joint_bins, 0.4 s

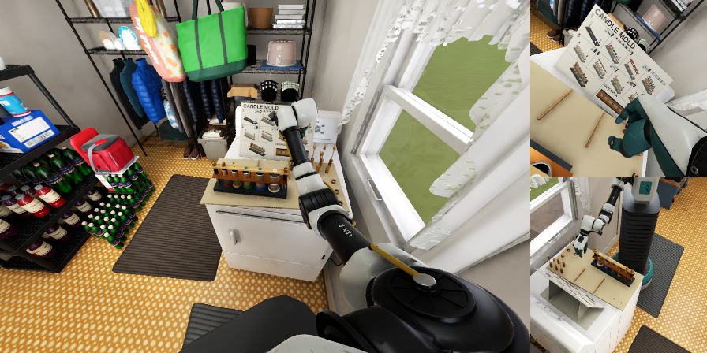R joints 49 20 74 3 -89 18, 616 -436 1122, 0 1 -100, 87 -48 0, 14, tips 15 26 125, 15 67 126, 6 43 74, -10 40 66, -21 39 60. Torso joints 443. Base. Head -26 43. Camera 68 -41 1558, 66 -32 -69, -44 -90 0

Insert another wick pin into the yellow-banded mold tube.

135 155 94 127 145 151 38 128 128 128 128 128 128 128 128 128 128 128 128 128 128 128 128 128 128 128 128 128
